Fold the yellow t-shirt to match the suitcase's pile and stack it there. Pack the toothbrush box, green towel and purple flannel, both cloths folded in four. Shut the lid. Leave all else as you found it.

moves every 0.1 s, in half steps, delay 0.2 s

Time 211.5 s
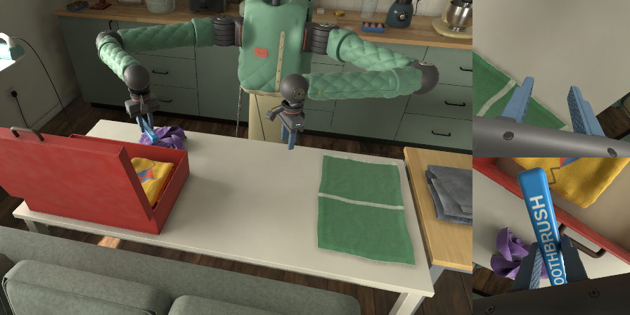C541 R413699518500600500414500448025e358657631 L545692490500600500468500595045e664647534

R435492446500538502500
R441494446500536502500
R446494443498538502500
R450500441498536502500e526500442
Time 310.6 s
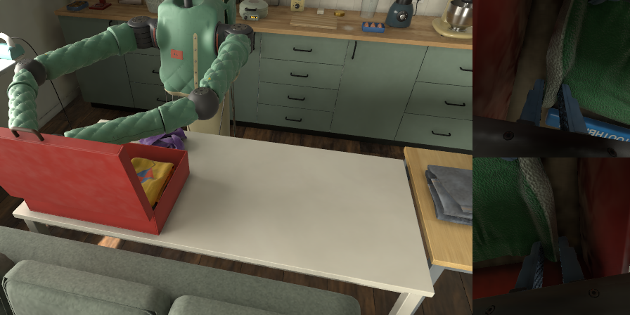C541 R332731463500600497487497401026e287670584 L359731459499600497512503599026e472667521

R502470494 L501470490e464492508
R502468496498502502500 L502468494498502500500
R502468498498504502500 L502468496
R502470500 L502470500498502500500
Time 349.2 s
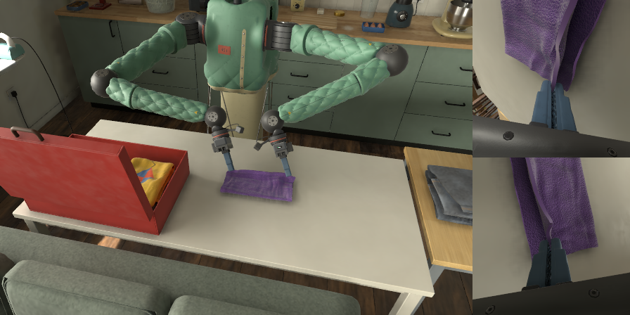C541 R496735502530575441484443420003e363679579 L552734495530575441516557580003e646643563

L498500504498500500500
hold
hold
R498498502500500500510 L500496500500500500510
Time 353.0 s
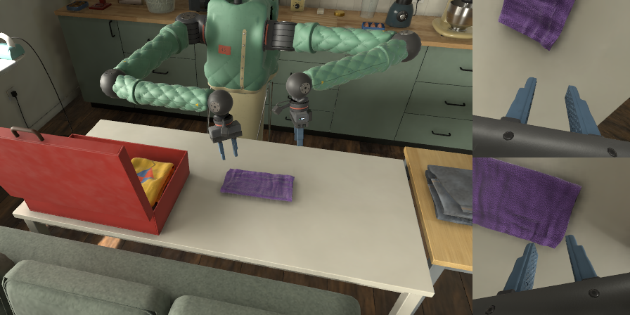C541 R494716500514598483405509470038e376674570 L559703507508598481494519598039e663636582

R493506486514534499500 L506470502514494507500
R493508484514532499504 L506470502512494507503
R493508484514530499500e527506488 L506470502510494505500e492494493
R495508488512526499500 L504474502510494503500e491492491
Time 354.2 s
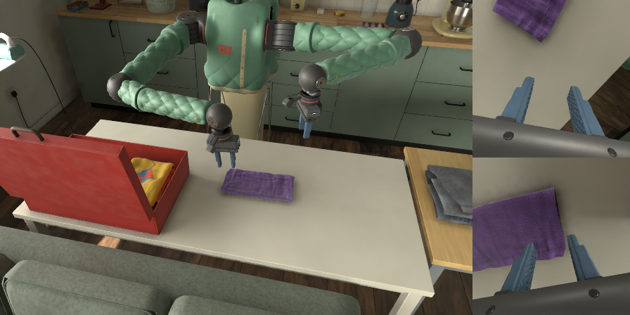C541 R492721493510599498403511520042e383677567 L562692507500600500485500599045e663634583

R500524504
R498532504
R498542506
R498546506500500498500
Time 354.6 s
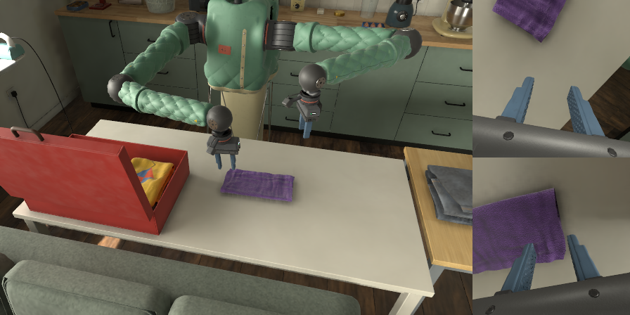C541 R492724493510599498403511520042e383679567 L562692507500600500485500599045e663634583

R498542506
R498536504498500498500
R500526504
R498518504
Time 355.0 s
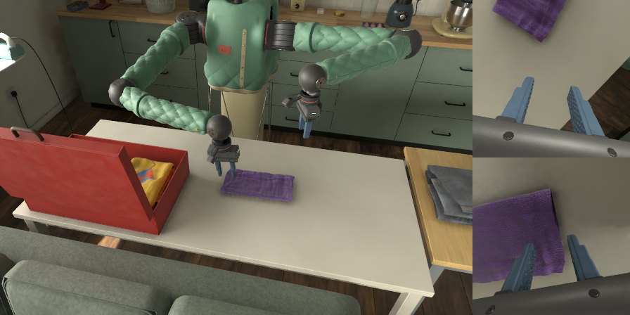C541 R492734494511599498403511520042e383685569 L562692507500600500485500599045e663634583

R498508502
R500500502
hold
hold
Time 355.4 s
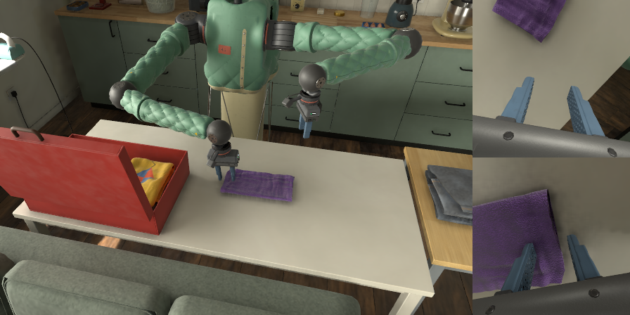C541 R492738494512599497403512520042e383687570 L562692507500600500485500599045e663634583

R498498502
R498508502
R500516502
R502514502
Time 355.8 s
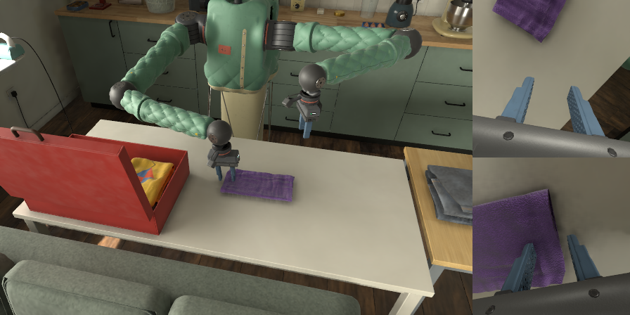C541 R492739494512599497403512519042e383687569 L562692507500600500485500599045e663634583

R500506502
R500502502
hold
hold
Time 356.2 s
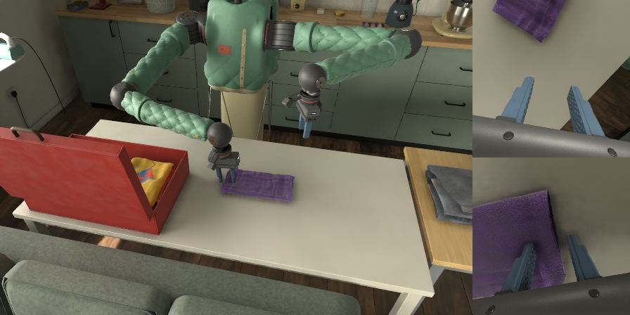C541 R492741494512599497403512519041e383689570 L562692507500600500485500599045e663634583

R498500502
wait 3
R500502502500500500496
R502502502500500498500
R504500502500500496492
R504500502498500496500
R502500502498500496495
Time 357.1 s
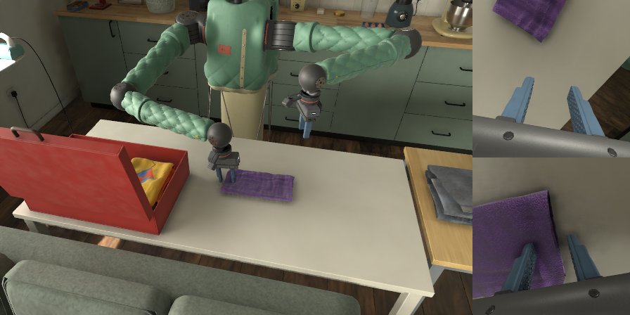C541 R492741494512599497403512519038e383689570 L562692507500600500485500599045e663634583

R504500502500500494500
R504500502500500494495
R504502502498500494500
R504502502498500494495
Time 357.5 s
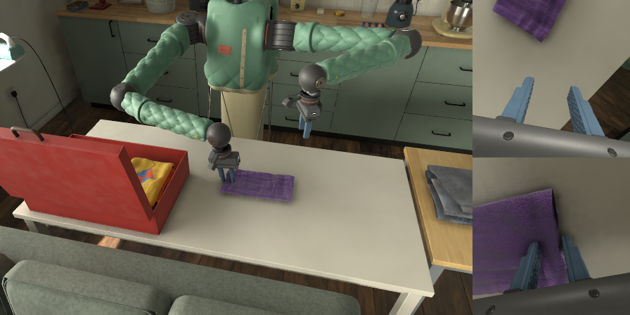C541 R493741493516599497403516519029e383690570 L562692507500600500485500599045e663634583

R504502502500500492500
R504500502499500490495
R506500502497500490500
R504500502498500494496
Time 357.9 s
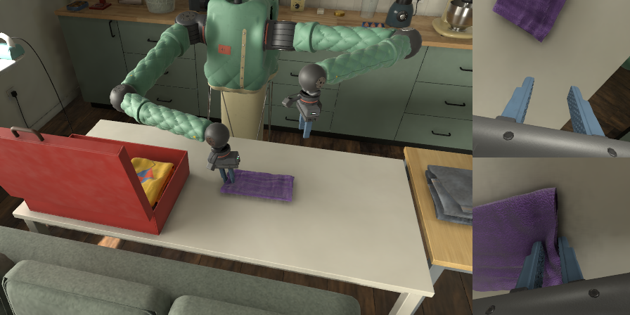C541 R494741493520598496404521519020e382692571 L562692507500600500485500599045e663634583

R504500502
R504500504500500498495
hold
R500502504500500500497
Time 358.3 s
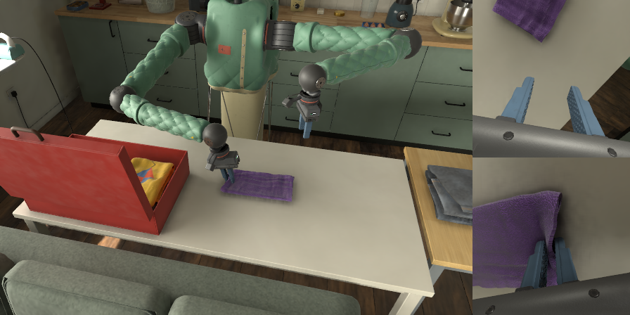C541 R495740493525597495405525519012e381694572 L562692507500600500485500599045e663634583

hold
hold
hold
R500502504500500500497
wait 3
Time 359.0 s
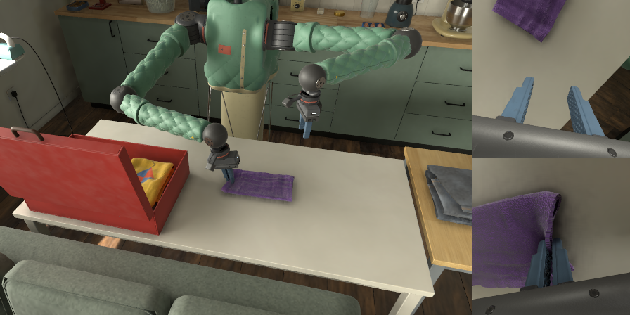C541 R496740493525597494405526519005e381694572 L562692507500600500485500599045e663634583

R500492502
R502486502
R502478504
R504466504
R506456502502500506500
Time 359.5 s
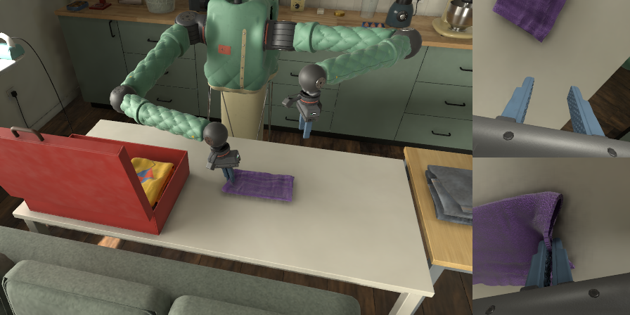C541 R496739493525597495405526519005e381694572 L562692507500600500485500599045e663634583

R510450499503500510500
R514450499503498514500
R512454499503500518500 L500498502
R514458499503500518500
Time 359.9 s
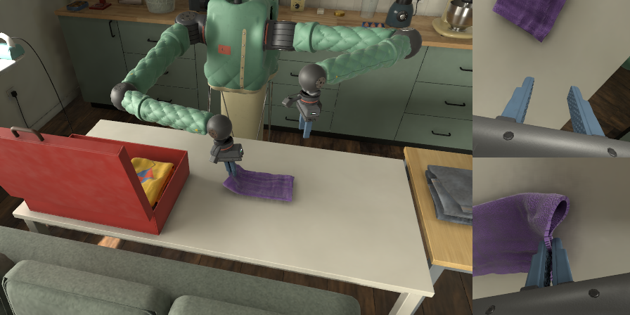C541 R498730493520598496404521519005e384689569 L562692507500600500485500599045e663634583

R514466501503500514500e545464475
R510472501503500510500
R506478500502500508500
R502488502
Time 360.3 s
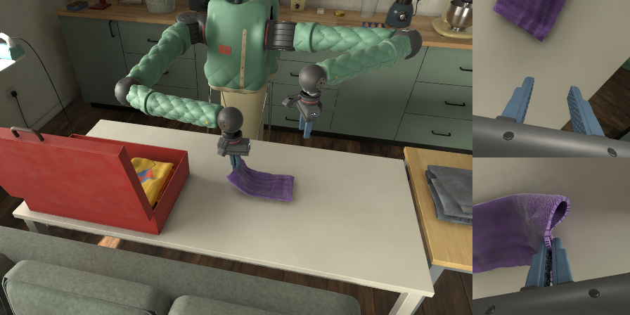C541 R501723492509600498402510519005e391680565 L562692507500600500485500599045e663634583

hold
hold
hold
hold
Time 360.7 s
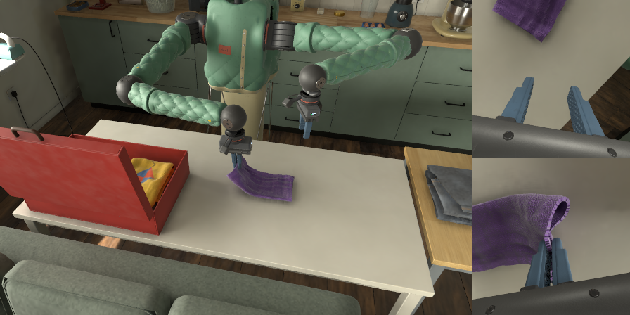C541 R502721492507600499402507519005e393677563 L562692507500600500485500599045e663634583

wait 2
R502486502500500502500
R504472502500502502500
R506454502500504502500
R508440500500504502500
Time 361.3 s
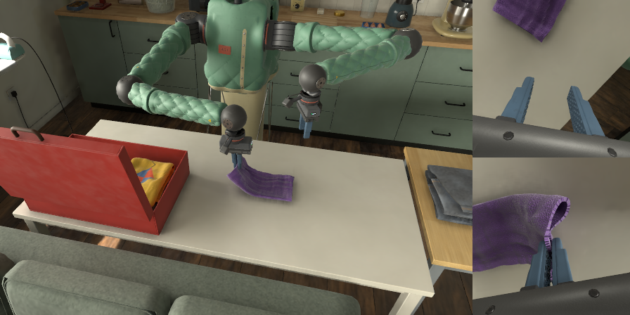C541 R502720492507600499402507519005e394677563 L562692507500600500485500599045e663634583

R508428500500506504500
R506420500500506504500e525456488
R506414502500506504500
R504414504500508504500
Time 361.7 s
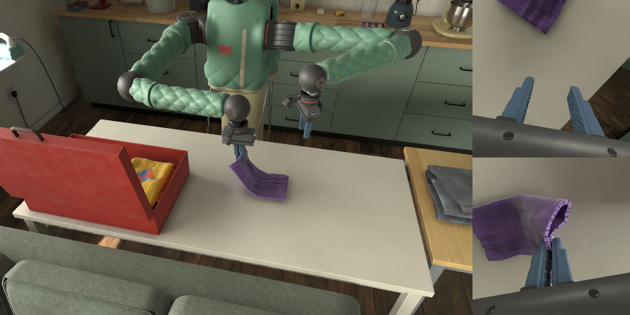C541 R504709491505600500403505522005e397671561 L562692507500600500485500599045e663634583

R500414502500512502500
R494416502500518502500
R490416503500520502500e514442497
R488414503500522502500e508418502
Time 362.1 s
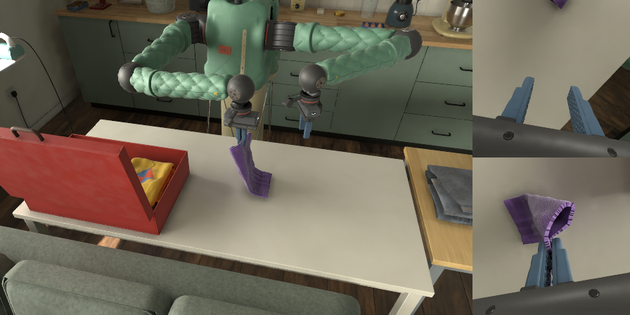C541 R505692491503600499404503528005e399661560 L562692507500600500485500599045e663634583

R484416503500522504500e508426503
R482416503500522504500e510426505
R478420501500524502500e507424510
R472422502500526500500e503436510
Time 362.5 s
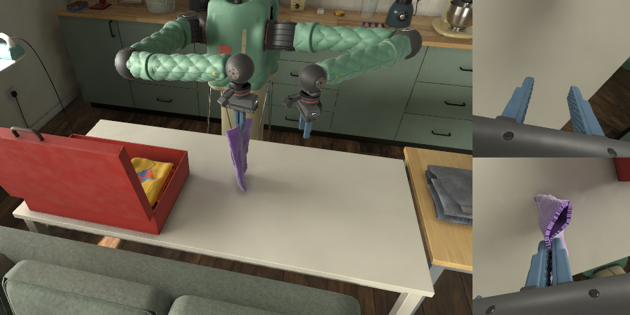C541 R503674491501600499410501543005e399645561 L562692507500600500485500599045e663634583

R462424502500528500500e497446512
R454430503500526500500e489438519
R448436501500526500500e487446519
R442438502500526500500e483464517
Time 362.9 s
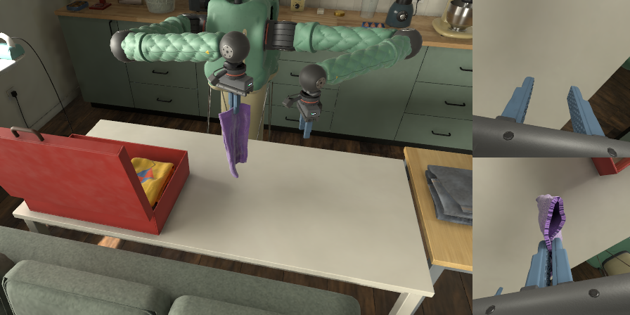C541 R498658491500600499419500559005e397630564 L562692507500600500485500599045e663634583

R436448502500526500500e479482513
R430450500500526500500e473488516
R426460501500526500500e471480520
R424470503500528500500e470464528
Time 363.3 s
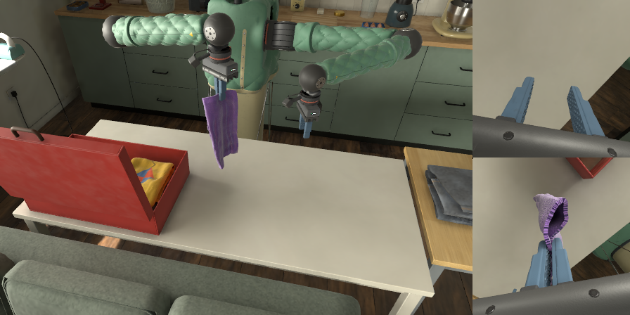C541 R486646491499600500431500573005e390620570 L562692507500600500485500599045e663634583

R422478503500526500500e468470528
R420484503500524500500e465492522
R416490501500524500500e463506518
R418492501500522500500e465508516
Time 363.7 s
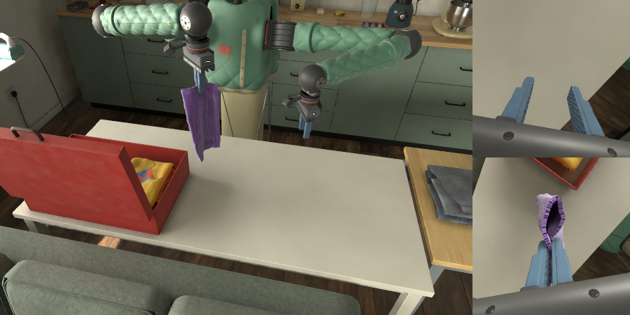C541 R470640491500600500446500584005e381613577 L562692507500600500485500599045e663634583

R416492501500522500500e465508518
R416492503500522500500e465512518
R416494505500522500500e467510518
R416494503500520500500
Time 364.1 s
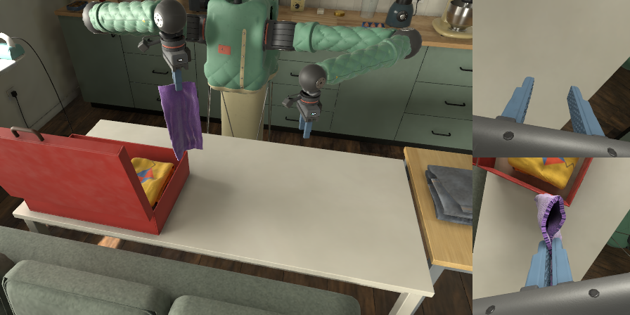C541 R453639490500600500461500592005e370613583 L562692507500600500485500599045e663634583

R418494503500520500500
R416494503500522500500
R414496505500522502500e473508518
R416496505500520502500e475506520
